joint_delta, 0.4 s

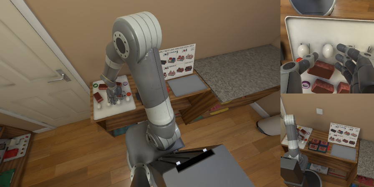R joints -14 24 11 124 -18 38 -65, 460 173 69, 0 0 -100, 6 100 0, 47, tips 0 -36 176, 30 34 178, 0 33 178, -30 34 178. Torso joints 793. Base. Camera 6 132 790, 51 -19 -84, -34 -94 0

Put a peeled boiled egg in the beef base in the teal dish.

R478491486528490447540499t500500500i500500500m500500500r500500500 B500500500
